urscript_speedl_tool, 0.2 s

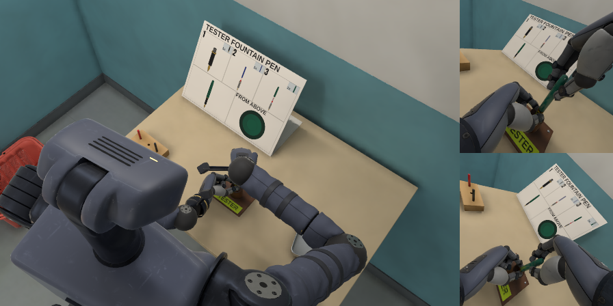R 19 1134 636, -1 100 0, 6 0 100, 6, tips 14 37 124, 24 58 125, 6 57 124, -10 43 56, -22 42 51. L 13 1211 636, 84 50 23, 26 0 -96, 0, tips 15 -37 124, 16 -56 126, 6 -45 62, -11 -43 55, -22 -42 50. Base. Camera 1274, 0 85 53, 100 0 0

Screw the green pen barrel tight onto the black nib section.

speedl(in_tool([0.004, 0.004, 0.000, -0.03, 0.01, 2.03]), a=5) # right
rq_move(255) # right
set_thumb([0.004, -0.007, 0.000]) # right
set_index([-0.001, 0.008, 0.003]) # right
set_middle([-0.004, 0.007, 0.001]) # right
set_ring([0.000, 0.000, 0.000]) # right
set_little([0.000, 0.000, 0.000]) # right
speedl(in_tool([0.000, 0.000, 0.000, 0.00, 0.00, 0.00]), a=5) # left
rq_move(255) # left
set_thumb([0.000, 0.000, 0.000]) # left
set_index([0.000, 0.000, 0.000]) # left
set_middle([0.000, 0.000, 0.000]) # left
set_ring([0.000, 0.000, 0.000]) # left
set_little([0.000, 0.000, 0.000]) # left
set_base([0.000, 0.000, 0.00])
